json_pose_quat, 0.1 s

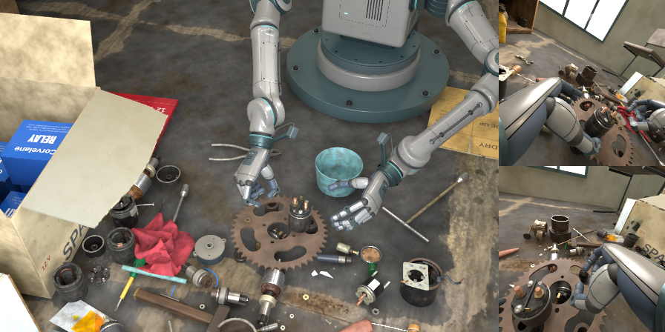R 790 -14 126, 21 44 -87, 94 -34 5, 10, tips 17 27 104, 18 68 105, 7 36 86, -8 31 79, -18 32 70. L 725 139 134, 35 -85 -39, -92 -39 0, 90, tips 15 5 122, 21 -99 120, 4 -100 122, -13 -101 119, -28 -98 100. Camera 1613 375 1154, -63 -33 -70, -44 90 -3
{"right": {"position": [0.790, -0.014, 0.126], "rotation": [0.125, -0.790, -0.559, -0.219], "gripper": 0.010, "thumb": [0.017, 0.027, 0.104], "index": [0.018, 0.068, 0.105], "middle": [0.007, 0.036, 0.086], "ring": [-0.008, 0.031, 0.079], "little": [-0.018, 0.032, 0.070]}, "left": {"position": [0.725, 0.139, 0.134], "rotation": [0.307, 0.695, -0.462, 0.458], "gripper": 0.090, "thumb": [0.015, 0.005, 0.122], "index": [0.021, -0.099, 0.120], "middle": [0.004, -0.100, 0.122], "ring": [-0.013, -0.101, 0.119], "little": [-0.028, -0.098, 0.100]}}

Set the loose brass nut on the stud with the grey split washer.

{"right": {"position": [0.791, -0.017, 0.119], "rotation": [0.123, -0.806, -0.533, -0.225], "index": [0.017, 0.068, 0.105], "ring": [-0.008, 0.031, 0.078], "little": [-0.018, 0.033, 0.071]}, "left": {"index": [0.021, -0.100, 0.121], "little": [-0.028, -0.099, 0.100]}}
